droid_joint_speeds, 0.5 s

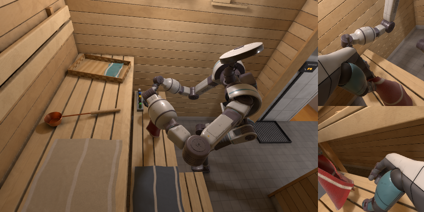R joints 50 21 -11 106 71 -78 16, 670 -54 214, -34 68 -65, 90 44 -1, 56, tips 21 20 153, 30 96 155, 6 96 155. L joints 119 55 -88 111 115 -64 -51, 624 124 345, 0 -1 -100, 18 98 -1, 0, tips 21 -47 154, 30 -66 156, 6 -64 153. Torso joints 345. Base. Camera 593 1005 1230, 1 -72 -69, -99 -11 11

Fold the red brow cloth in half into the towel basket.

[0.10, -0.06, -0.07, -0.18, 0.16, -0.08, -0.16, 0.54, 0.000, 0.000, 0.000, 0.000, 0.000, 0.000, 0.000, 0.000, 0.000, 0.00, -0.08, 0.02, -0.09, 0.14, -0.24, -0.41, 1.00, 0.000, 0.000, 0.000, 0.000, 0.000, 0.000, 0.000, 0.000, 0.000, -0.002, 0.000, 0.000, 0.000]
